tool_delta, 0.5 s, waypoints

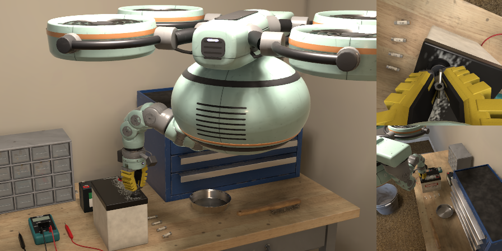R -163 657 1490, 0 100 0, -60 0 -80, 5. Camera 1754, 0 30 95, 100 0 0

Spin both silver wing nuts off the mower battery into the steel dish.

R500500484500500500495
